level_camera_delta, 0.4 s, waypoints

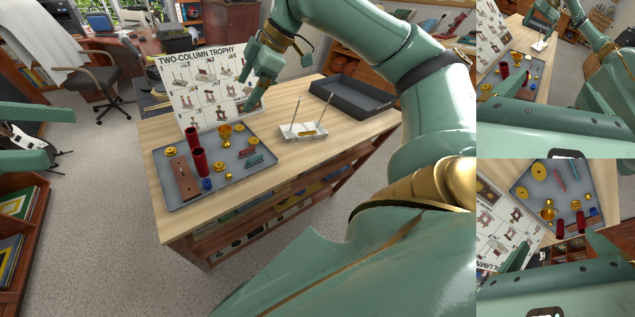R 19 203 411, -43 89 10, 9 16 -98, 110. L -233 128 153, 84 37 39, 47 -15 -87, 110. Camera 455, 0 76 65, 100 0 0

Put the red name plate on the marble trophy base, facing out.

R513495503515478473500 L500500500500500500500
